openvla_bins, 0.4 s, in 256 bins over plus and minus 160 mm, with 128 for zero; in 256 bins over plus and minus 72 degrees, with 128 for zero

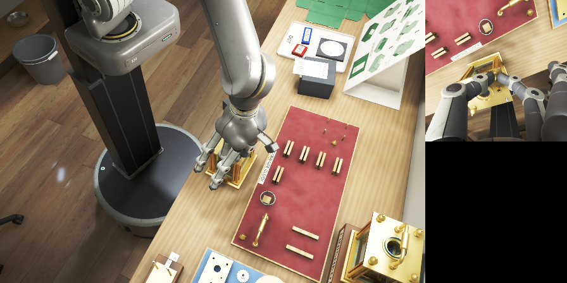R 68 32 838, 2 56 83, -81 50 -32, 3, tips 0 -14 174, 30 103 172, 0 12 176, -30 106 171. Base. Camera 885, -1 -56 -83

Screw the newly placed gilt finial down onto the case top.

128 128 128 129 174 196 0 128 127 129 128 135 124 128 130 130 128 134 123 128 128 128
